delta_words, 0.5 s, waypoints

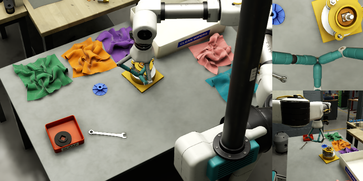R 90 1365 998, 0 100 0, 100 0 -7, 4, tips 0 -9 166, 8 4 167, -7 4 167. Base. Camera 1468, 5 82 57, 100 -6 0

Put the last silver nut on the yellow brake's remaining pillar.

R right 29 down 29 away 53 cw 3 close 4t500501499i497498498m504498498 B500500500
